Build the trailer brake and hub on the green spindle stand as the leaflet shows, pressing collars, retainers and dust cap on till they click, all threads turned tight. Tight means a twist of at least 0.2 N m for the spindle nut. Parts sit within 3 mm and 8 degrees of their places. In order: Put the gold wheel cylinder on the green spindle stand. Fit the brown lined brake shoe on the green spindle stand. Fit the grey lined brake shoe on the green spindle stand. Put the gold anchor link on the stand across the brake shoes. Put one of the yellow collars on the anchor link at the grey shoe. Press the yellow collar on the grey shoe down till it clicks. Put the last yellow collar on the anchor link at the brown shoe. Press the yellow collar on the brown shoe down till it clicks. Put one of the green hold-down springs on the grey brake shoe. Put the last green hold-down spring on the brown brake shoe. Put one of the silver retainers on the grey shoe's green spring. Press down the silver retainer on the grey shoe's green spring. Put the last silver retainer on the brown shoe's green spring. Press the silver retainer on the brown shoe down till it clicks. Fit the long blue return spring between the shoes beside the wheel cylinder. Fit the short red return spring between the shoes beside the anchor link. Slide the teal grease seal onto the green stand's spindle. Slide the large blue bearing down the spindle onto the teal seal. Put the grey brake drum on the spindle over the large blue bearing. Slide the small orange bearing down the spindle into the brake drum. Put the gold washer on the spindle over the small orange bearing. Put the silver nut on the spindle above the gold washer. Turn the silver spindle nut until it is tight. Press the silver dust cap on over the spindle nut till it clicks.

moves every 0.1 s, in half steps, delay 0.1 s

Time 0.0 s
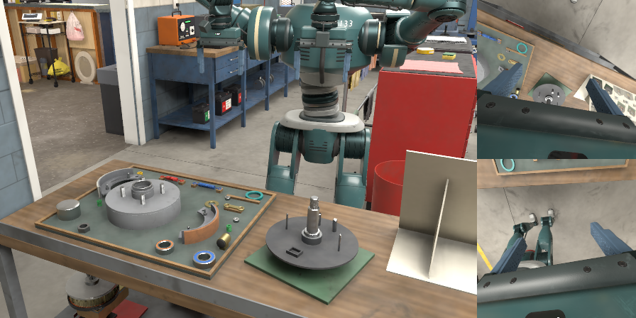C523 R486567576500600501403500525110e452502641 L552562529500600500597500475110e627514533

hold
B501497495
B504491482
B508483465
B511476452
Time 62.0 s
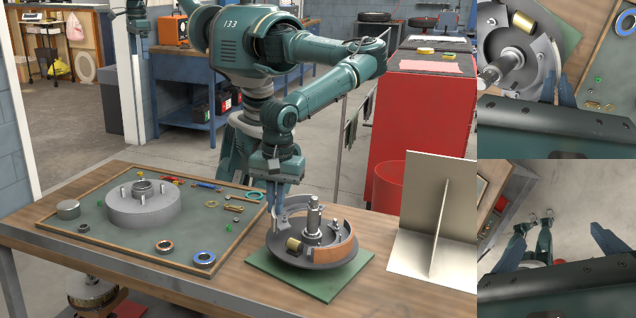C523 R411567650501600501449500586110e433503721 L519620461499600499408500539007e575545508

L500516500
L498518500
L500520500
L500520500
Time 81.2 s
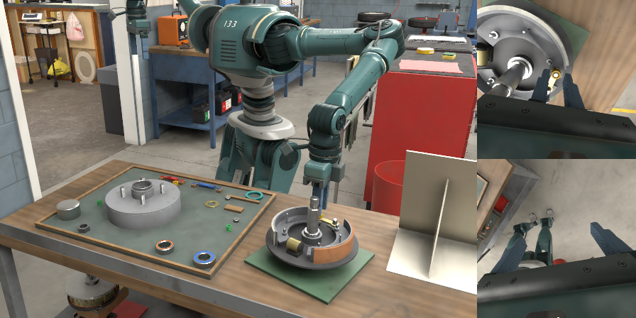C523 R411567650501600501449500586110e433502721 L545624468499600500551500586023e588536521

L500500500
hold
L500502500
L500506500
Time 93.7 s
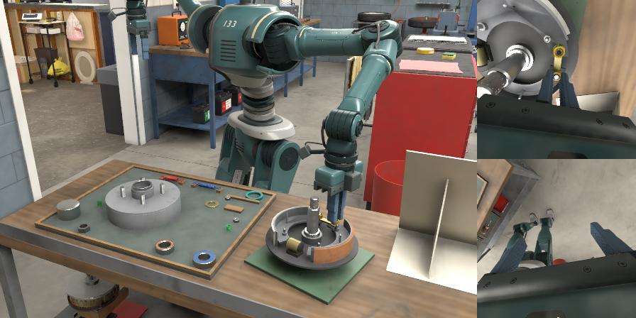C523 R411568651501600500449500586110e432503721 L553626461500600499575501566012e587538519

L482454504
L459436515500498500500
L430464524500496500500
L408502526500496500500
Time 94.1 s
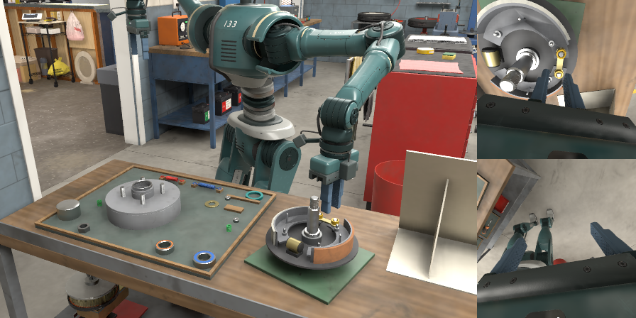C523 R411567651501600501449500586110e432502721 L548617463500600500575500566025e589537521

L396518528
L395516530500496502500
L395514534
L395516532500496500500
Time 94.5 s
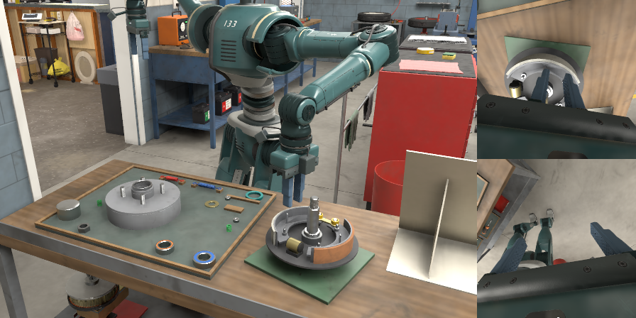C523 R411567650501600501449500586110e432502721 L527619469500600500573500568025e582539514

L397518530500496500500
L399520530500496500500
L409534528500496500500
L424550523
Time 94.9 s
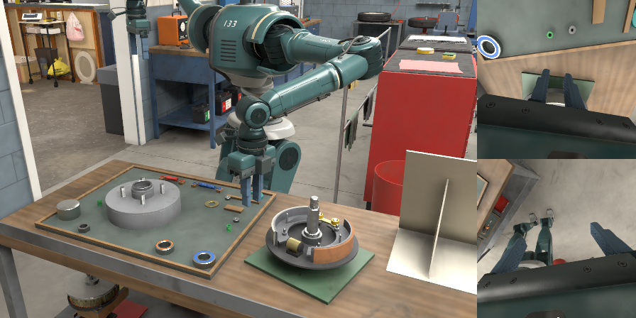C523 R411567650501600501449500586110e432502721 L504623476500600500571500570025e570545505

L457556511
L484552504
L498532500
hold
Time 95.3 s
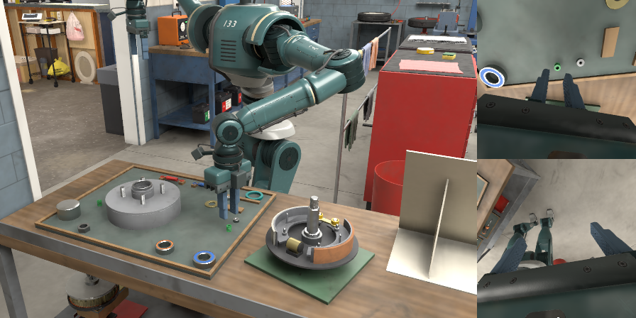C523 R411567650501600501449500586110e432502721 L493634479500600500570500571025e560551500

hold
hold
hold
L500518502500498500500
L500536504
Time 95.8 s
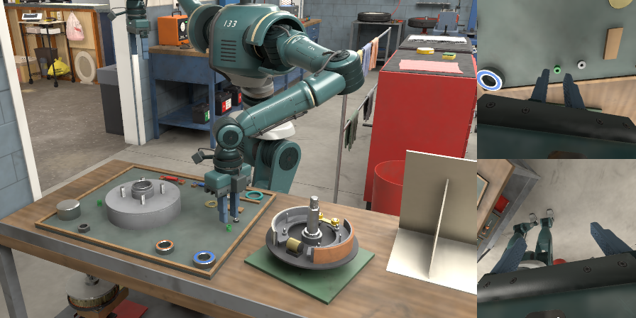C523 R411567650501600501449500586110e432502721 L493635479500600500570500571025e560551500

L500538502
L500528500
L500514500
hold
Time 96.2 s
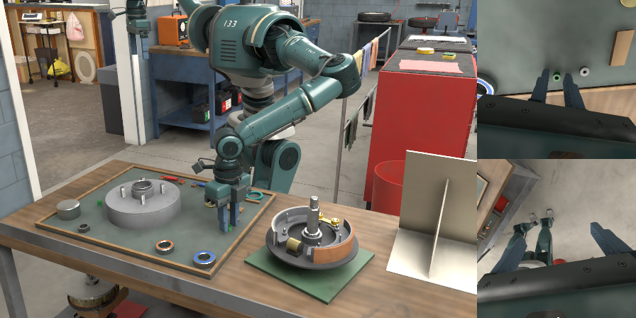C523 R411567650501600501449500586110e432502721 L493642480500600500570500572025e558553499

hold
L500500500500500500475
hold
hold
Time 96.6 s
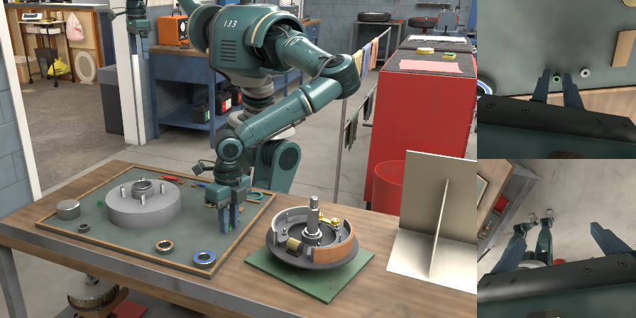C523 R411567650501600501449500586110e432502721 L493643480500600500570500572018e557553499

hold
hold
hold
L500496500
L502476500
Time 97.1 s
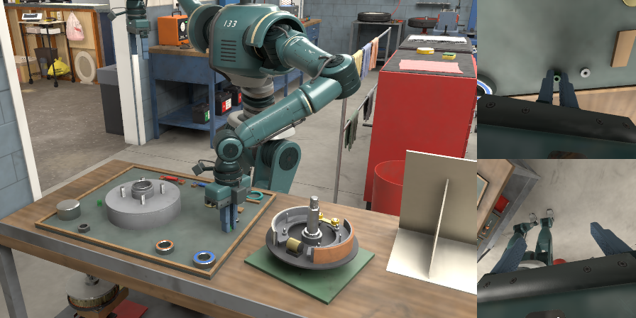C523 R411567650501600501449500586110e432502721 L493643480500600500570500572011e557553499

L506452497
L523438489
L542436479500498500500
L561446471502496502500
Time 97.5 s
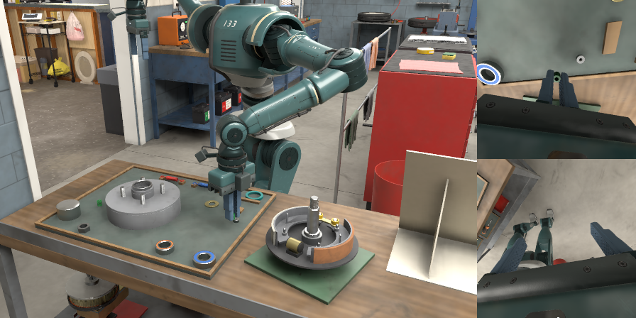C523 R411567650501600501449500586110e432502721 L497632478500600500569500572011e562550501

L573458466502496502500
L576464463500496500500e547478527
L576466463500496500500e543486527
L574468463500496500500
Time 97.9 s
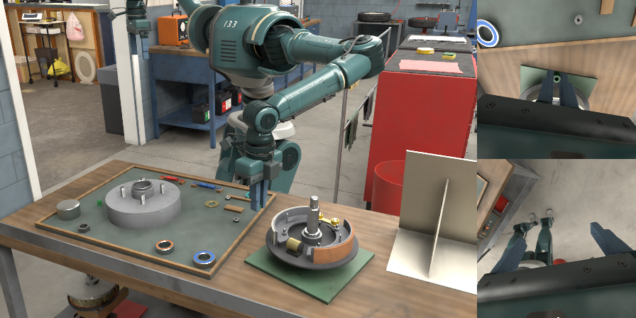C523 R411568650501600500449500586110e433503721 L512623470499600500567500574011e573544506

L569472466500496500500
L550488476
L531502486500498498500
L513506492
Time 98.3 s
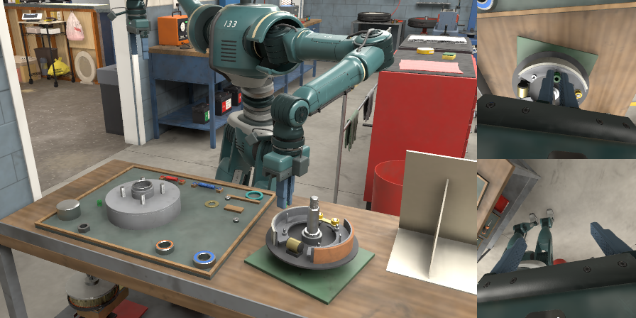C523 R411567650501600500449500586110e433503721 L525618464499600500566501575011e580541512

L504504498
hold
hold
L500508500
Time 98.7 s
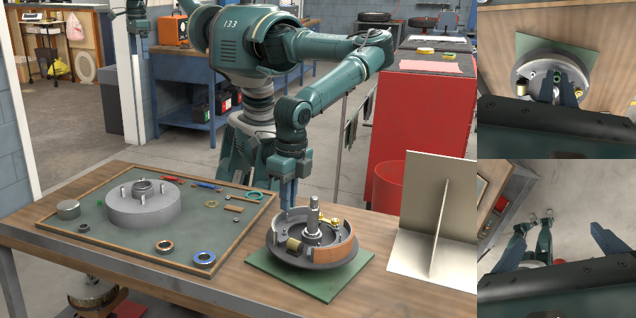C523 R411567650501600501449500586110e433503721 L526619463499600500565500576011e580541512

L500518498
L498520498
L498518500
L500518500
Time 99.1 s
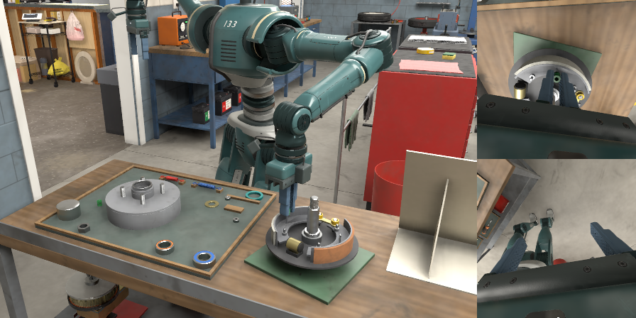C523 R411567650501600501449500586110e433503721 L526622463499600500565500576011e579541511

L502520500
L500522500
L500522500
L500514500
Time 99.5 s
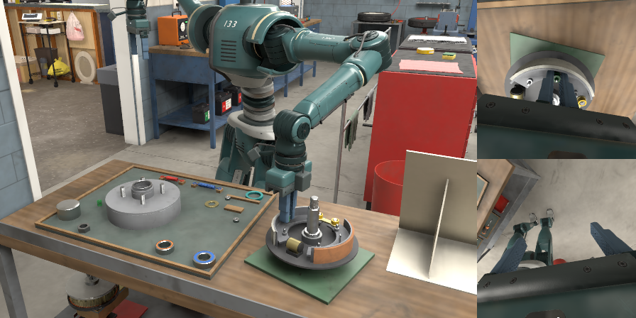C523 R411567650501600501449500586110e433503721 L526627463499600500565500576011e578542510

hold
hold
hold
L500502500500500498510
L500502500500500500507
